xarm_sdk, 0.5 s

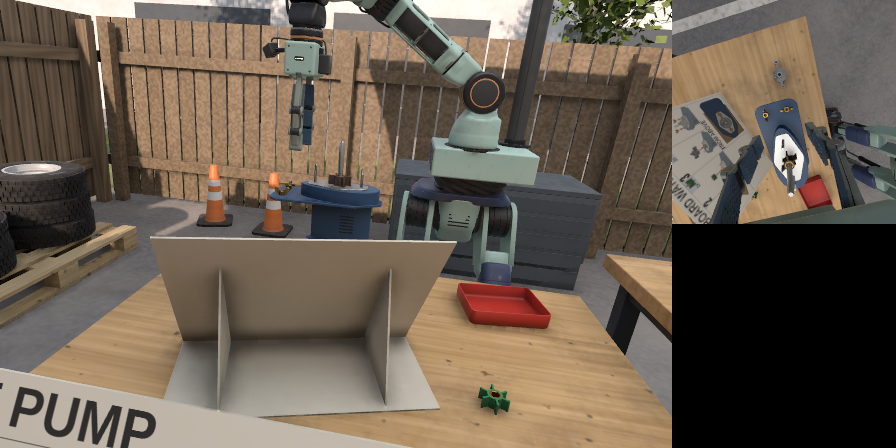R 405 -396 351, 1 -1 -100, -100 0 -1, 74. Base. Camera 1276 -177 479, -93 -14 -33, -17 98 7
arm.set_servo_cartesian([404.8, -395.6, 351.5, -179.6, -0.5, -90.0])
arm.set_gripper_position(457)
base.move(0.0, 0.0, 0.0)

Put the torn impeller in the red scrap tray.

arm.set_servo_cartesian([415.4, -312.4, 388.4, -179.8, 0.1, -90.0])
base.move(0.2, -0.1, 0.0)
